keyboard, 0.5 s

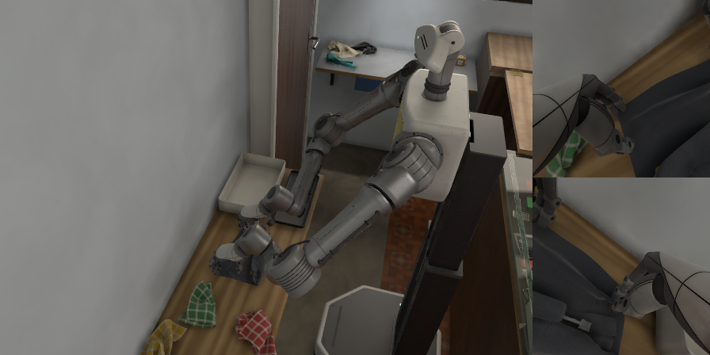R -54 1354 1222, -2 100 0, -96 -2 29, 0, tips 17 41 136, 25 54 136, 6 52 136, -11 51 131. L -116 1340 1045, 2 100 -1, 96 -2 -28, 49, tips 13 -18 134, 25 -83 136, 7 -83 135, -11 -84 132. Base. Camera 1371, 1 66 75, 100 -1 0

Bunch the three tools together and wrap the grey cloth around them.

L> a5 w3 l1 x1
